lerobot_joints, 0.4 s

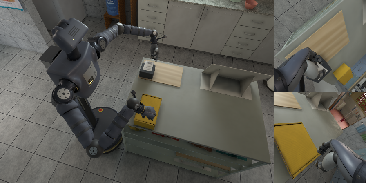R joints 59 35 -58 113 48 -85 35, 528 -95 1026, -2 -7 -100, 89 45 -6, 28, tips 15 25 124, 23 68 125, 6 69 126, -10 40 67, -22 39 60. L joints 16 76 -25 66 128 -79 62, 461 485 987, 14 -98 -15, -24 -18 95, 19, tips 15 -23 125, 15 -70 126, 6 -44 74, -10 -40 66, -21 -39 60. Torso joints 759. Base. Camera 586 -565 2002, -15 54 -83, 96 28 1
{"right_j1.pos": 58.7, "right_j2.pos": 35.4, "right_j3.pos": -57.6, "right_j4.pos": 113.0, "right_j5.pos": 47.6, "right_j6.pos": -85.4, "right_j7.pos": 35.4, "right_grip.pos": 29, "right_thumb_x.pos": 14.9, "right_thumb_y.pos": 25.2, "right_thumb_z.pos": 124.0, "right_index_x.pos": 23.5, "right_index_y.pos": 68.2, "right_index_z.pos": 125.0, "right_middle_x.pos": 6.5, "right_middle_y.pos": 68.7, "right_middle_z.pos": 125.8, "right_ring_x.pos": -9.8, "right_ring_y.pos": 40.3, "right_ring_z.pos": 66.5, "right_little_x.pos": -21.7, "right_little_y.pos": 39.0, "right_little_z.pos": 60.0, "left_j1.pos": 16.3, "left_j2.pos": 76.3, "left_j3.pos": -24.7, "left_j4.pos": 66.3, "left_j5.pos": 128.0, "left_j6.pos": -79.1, "left_j7.pos": 61.8, "left_grip.pos": 19, "left_thumb_x.pos": 14.9, "left_thumb_y.pos": -23.3, "left_thumb_z.pos": 124.7, "left_index_x.pos": 15.3, "left_index_y.pos": -70.2, "left_index_z.pos": 125.5, "left_middle_x.pos": 6.3, "left_middle_y.pos": -43.7, "left_middle_z.pos": 74.4, "left_ring_x.pos": -9.7, "left_ring_y.pos": -40.2, "left_ring_z.pos": 66.3, "left_little_x.pos": -20.9, "left_little_y.pos": -39.4, "left_little_z.pos": 59.7, "t1.pos": 759.3, "forward.pos": 0.0, "left.pos": 0.0, "turn_left.pos": 0.0}

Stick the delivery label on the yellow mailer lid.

{"right_j1.pos": 60.0, "right_j2.pos": 36.1, "right_j3.pos": -58.1, "right_j4.pos": 118.2, "right_j5.pos": 44.5, "right_j6.pos": -94.3, "right_j7.pos": 48.5, "right_grip.pos": 29, "right_thumb_x.pos": 15.1, "right_thumb_y.pos": 25.0, "right_thumb_z.pos": 124.0, "right_index_x.pos": 24.2, "right_index_y.pos": 67.9, "right_index_z.pos": 125.3, "right_middle_x.pos": 6.5, "right_middle_y.pos": 68.7, "right_middle_z.pos": 125.9, "right_ring_x.pos": -9.9, "right_ring_y.pos": 40.3, "right_ring_z.pos": 66.8, "right_little_x.pos": -21.3, "right_little_y.pos": 38.3, "right_little_z.pos": 59.4, "left_j1.pos": 6.8, "left_j2.pos": 77.8, "left_j3.pos": -25.8, "left_j4.pos": 58.4, "left_j5.pos": 141.1, "left_j6.pos": -82.8, "left_j7.pos": 64.9, "left_grip.pos": 20, "left_thumb_x.pos": 14.7, "left_thumb_y.pos": -23.1, "left_thumb_z.pos": 124.7, "left_index_x.pos": 15.0, "left_index_y.pos": -70.5, "left_index_z.pos": 125.5, "left_middle_x.pos": 6.2, "left_middle_y.pos": -43.7, "left_middle_z.pos": 74.4, "left_ring_x.pos": -9.8, "left_ring_y.pos": -40.2, "left_ring_z.pos": 66.4, "left_little_x.pos": -21.3, "left_little_y.pos": -39.4, "left_little_z.pos": 59.1, "t1.pos": 758.8, "forward.pos": 0.0, "left.pos": 0.0, "turn_left.pos": 0.0}
